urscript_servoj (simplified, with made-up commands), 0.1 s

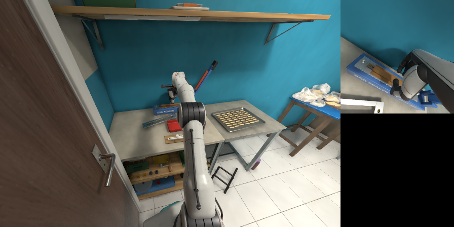R joints 20 43 52 -8 57 -27, 838 -243 902, 0 1 -100, 98 -20 0, 12, tips 24 42 155, 25 90 156, 9 61 106, -14 57 94, -31 56 85. Torso joints 341. Camera 23 120 1423, 74 -32 -59, -40 -92 0
servoj([0.3560, 0.7580, 0.9014, -0.1322, 0.9871, -0.4649])
rq_move(232)
set_thumb([0.024, 0.042, 0.155])
set_index([0.025, 0.090, 0.156])
set_middle([0.009, 0.061, 0.106])
set_ring([-0.014, 0.057, 0.094])
set_little([-0.031, 0.056, 0.085])
set_torso([0.341])

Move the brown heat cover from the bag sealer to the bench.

servoj([0.3559, 0.7629, 0.9035, -0.1290, 0.9789, -0.4636])
set_index([0.024, 0.091, 0.157])
set_little([-0.030, 0.056, 0.085])
